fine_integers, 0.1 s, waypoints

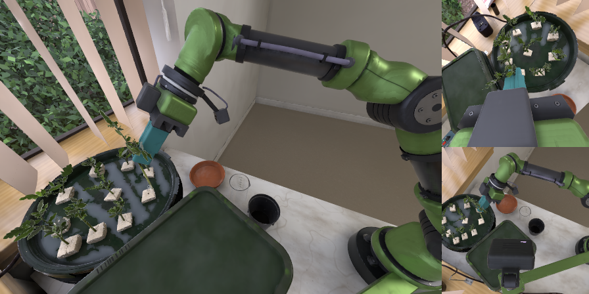R 292 531 1054, -17 65 -74, 99 12 -12, 3. Camera 58 471 1253, 69 -26 -67, -35 -94 0
29223,53060,105412,-16816,-18124,-5155,298

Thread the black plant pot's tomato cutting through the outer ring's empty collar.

29066,54096,104841,-16839,-18089,-5213,456
